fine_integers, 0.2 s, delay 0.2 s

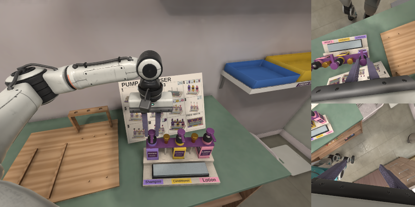R 297 -412 387, 0 0 -100, 0 -100 0, 128. L 435 193 189, 0 0 -100, -47 88 0, 27. Base. Head 26 38. Camera 148 38 580, 71 34 -62, 44 -90 0
29727,-41174,38713,-31408,-4,1,12800,43455,19320,18948,-7566,30471,5,2716,0,0,0,4528,6633

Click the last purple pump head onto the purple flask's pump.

29703,-41172,38677,-31405,-7,-3,12800,43462,19336,19611,-7566,30468,-4,4030,-3,-3,-1,4521,6633
